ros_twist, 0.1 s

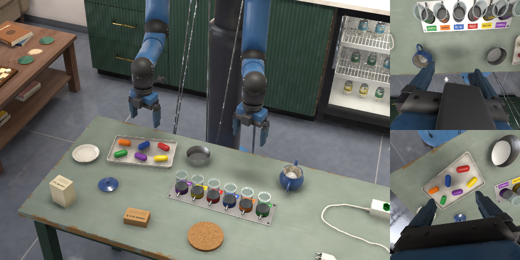R 505 8 173, 0 0 -100, 0 100 0, 94. L 421 398 212, 0 0 -100, 0 -100 0, 94. Base. Camera 1713 1006 1403, -65 -42 -64, -55 84 1

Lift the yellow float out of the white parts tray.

right_twist: {linear: {x: 0.002, y: 0.001, z: -0.100}, angular: {x: 0.00, y: 0.00, z: 0.00}}
right_gripper: {position: 0.094}
left_twist: {linear: {x: 0.003, y: 0.002, z: -0.100}, angular: {x: 0.00, y: 0.00, z: 0.00}}
left_gripper: {position: 0.094}
cmd_vel: {linear: {x: 0.000, y: 0.000}, angular: {z: 0.00}}
